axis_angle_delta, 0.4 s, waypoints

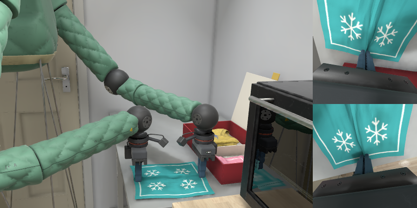R 407 -245 16, 0 0 -100, -16 -99 0, 2. L 627 -280 15, -1 0 -100, 15 99 0, 2. Base. Camera 199 -1071 506, 30 92 -26, 95 -31 1

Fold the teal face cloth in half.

right position: -0.2 -0.2 3.4; rotation: -0.54 -0.81 0.22 2.3; gripper: 0.3
left position: -0.1 0.0 3.5; rotation: -0.94 -0.01 0.33 0.8; gripper: 0.3
base: 0.0 0.0 0.0
